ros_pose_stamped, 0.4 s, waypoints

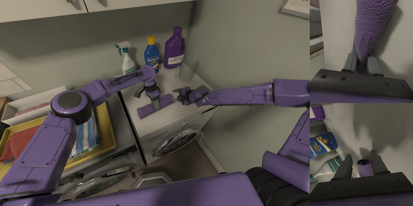R 574 -211 40, 71 29 -64, -60 -23 -77, 48. L 522 -72 19, -26 -18 -95, 89 35 -31, 25. Base. Head -8 52. Camera 124 -11 564, 61 -9 -79, -14 -99 0
right_pose: {position: {x: 0.5739, y: -0.2112, z: 0.0396}, orientation: {x: -0.748, y: 0.512, z: -0.233, w: 0.353}}
right_gripper: {position: 0.0479}
left_pose: {position: {x: 0.5221, y: -0.0722, z: 0.0194}, orientation: {x: -0.552, y: -0.818, z: 0.150, w: 0.060}}
left_gripper: {position: 0.0254}
base: {forward: 0.0000, left: 0.0000, turn_left: 0.000}
head: {pan: -0.140, tilt: 0.909}

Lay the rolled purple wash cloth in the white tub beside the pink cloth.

right_pose: {position: {x: 0.5765, y: -0.2446, z: 0.0568}, orientation: {x: -0.781, y: 0.548, z: -0.119, w: 0.276}}
right_gripper: {position: 0.0509}
left_pose: {position: {x: 0.5222, y: -0.0727, z: 0.0182}, orientation: {x: -0.551, y: -0.818, z: 0.151, w: 0.062}}
left_gripper: {position: 0.0237}
base: {forward: 0.0000, left: 0.0000, turn_left: 0.001}
head: {pan: -0.138, tilt: 0.909}
